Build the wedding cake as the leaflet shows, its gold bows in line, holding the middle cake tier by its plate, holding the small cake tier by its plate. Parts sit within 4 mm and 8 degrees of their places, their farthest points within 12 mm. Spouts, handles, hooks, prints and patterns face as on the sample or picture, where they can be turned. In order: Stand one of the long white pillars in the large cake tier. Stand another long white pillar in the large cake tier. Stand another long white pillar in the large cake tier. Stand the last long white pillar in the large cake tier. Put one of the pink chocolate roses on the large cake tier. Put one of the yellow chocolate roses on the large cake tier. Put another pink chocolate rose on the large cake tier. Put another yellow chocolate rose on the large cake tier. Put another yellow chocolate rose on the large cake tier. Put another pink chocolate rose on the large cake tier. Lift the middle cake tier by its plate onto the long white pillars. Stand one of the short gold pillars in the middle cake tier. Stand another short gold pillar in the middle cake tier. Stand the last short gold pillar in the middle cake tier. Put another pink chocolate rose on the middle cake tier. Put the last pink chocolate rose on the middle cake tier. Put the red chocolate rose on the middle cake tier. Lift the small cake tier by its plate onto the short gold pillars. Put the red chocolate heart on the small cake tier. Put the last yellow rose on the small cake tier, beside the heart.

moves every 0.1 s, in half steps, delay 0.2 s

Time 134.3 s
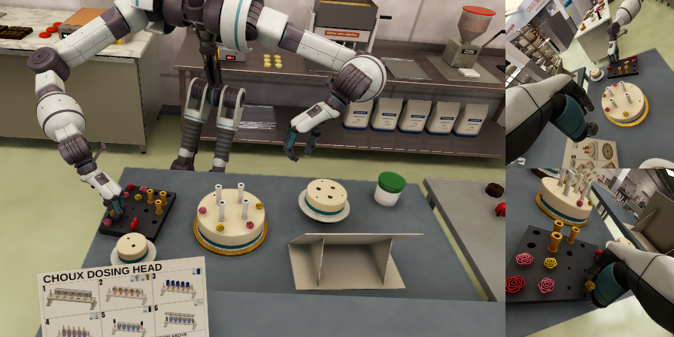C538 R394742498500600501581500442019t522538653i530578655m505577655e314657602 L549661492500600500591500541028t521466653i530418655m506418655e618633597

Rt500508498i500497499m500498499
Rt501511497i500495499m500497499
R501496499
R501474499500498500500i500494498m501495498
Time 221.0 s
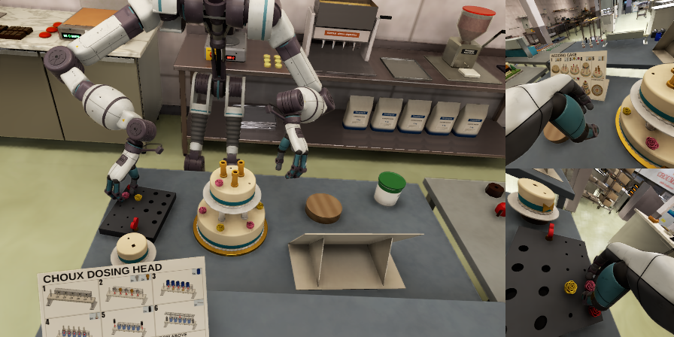C538 R399743521501600501435501424029t521533652i530583654m506583654e326657608 L544706527472593478439501580037t522471654i530413655m506413654e595701654

Rt500503500m500496500
Rt500502500i500496500m500496500
Rt500502500i500496500m500496500
Rt500502501i500496500m500496500
Ri500501500m500495500
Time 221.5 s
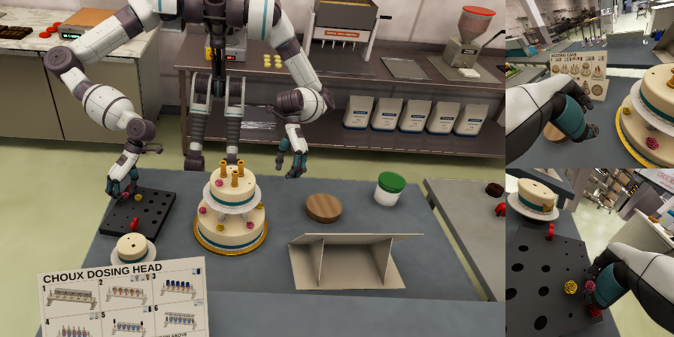C538 R399743521501600501435501424022t522536652i529579654m506578654e326657608 L544706527472593478439501580037t522471654i530413655m506413654e595701654

Rt499500500i500499500m501500500
Rt500504498i500496499m500500499
Rt500506498m500499499
R500488500e497488497
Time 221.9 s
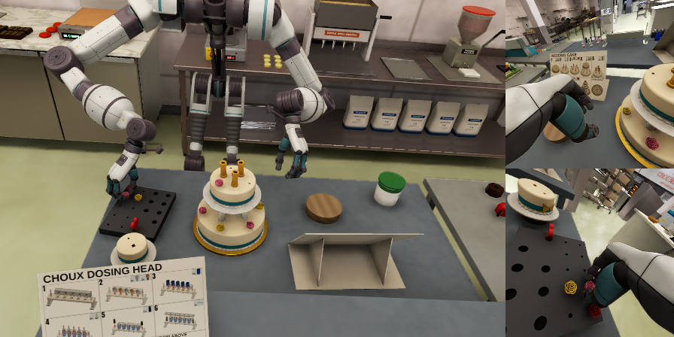C538 R398742521501600501435501424019t522537653i530578655m506575655e326657608 L544706527472593478439501580037t522471654i530413655m506413654e595701654

R501464499t501506499i500495499m500497499e493480495
R516440491500496500500m500496499e498478486
R542434478500490500500e512484468
R563430462500488500500t501507498i500495498e527488452
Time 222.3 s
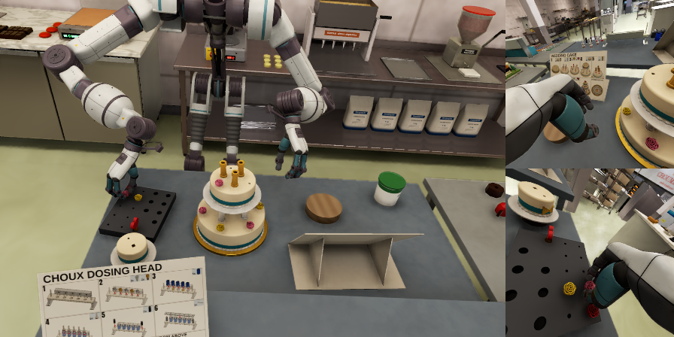C538 R399739521501600500435501424018t521538653i530576655m506576654e326655608 L544705527472593477439501580037t522471654i530413655m506413654e595701654

R572434457501486501500t501508498e537492445
R576438456501486501500e541492444
R575442454500486500500i500495499e544490441
R576442456499486499500e545488443
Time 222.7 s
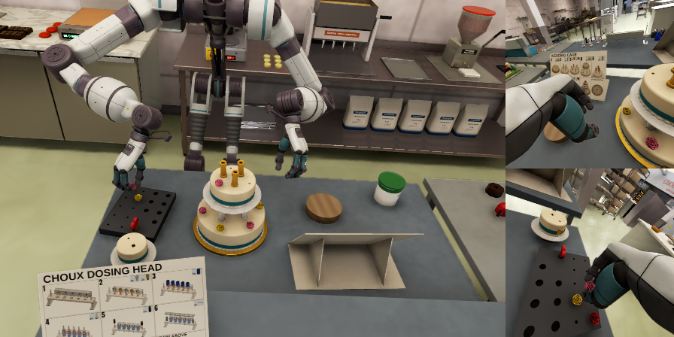C538 R410725514500600501442501419017t522538653i530576654m505575654e330652599 L544706527473593478439501579037t522471654i530413655m506413654e595701654

R576442456499486499500t501508498i500494499m501497499e548488443
R577442457500486500500t501509498e552486445
R578446462500488500500e554484446
R581442464499488499500e555482448
